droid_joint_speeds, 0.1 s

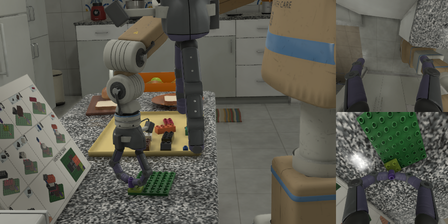R joints 79 -7 -113 51 -65 4 13, 427 -80 23, 0 0 -100, -74 68 0, 10, tips 0 -15 129, 0 12 130. L joints 142 -11 124 113 49 38 -101, 334 426 323, 0 0 -100, 0 -100 0, 126, tips 0 75 146, 0 -74 147. Torso joints 530. Base. Camera 383 944 473, -5 -96 -26, -100 6 -4

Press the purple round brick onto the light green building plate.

[-0.04, -0.01, -0.02, -0.05, 0.03, 0.00, -0.02, 1.00, 0.000, 0.000, 0.000, 0.000, 0.000, 0.000, 0.00, 0.00, 0.01, -0.01, 0.00, 0.00, 0.01, 0.00, 0.000, 0.000, 0.000, 0.000, 0.000, 0.000, 0.000, 0.000, 0.000, 0.00]
